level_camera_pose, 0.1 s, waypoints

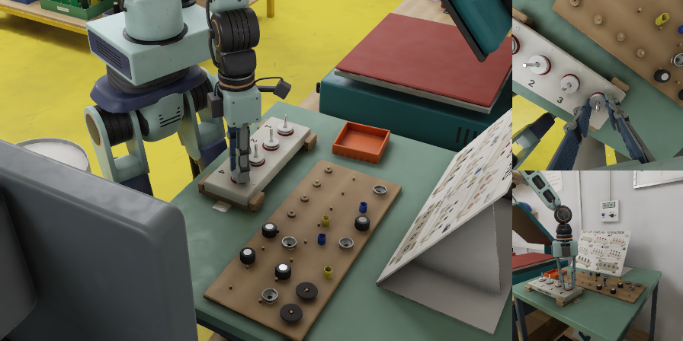R -41 706 937, 0 100 0, 33 0 -95, 29. Base. Camera 771, -1 61 79, 100 1 0
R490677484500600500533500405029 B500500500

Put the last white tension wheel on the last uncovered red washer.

R490677484499600500532500405040 B501500500
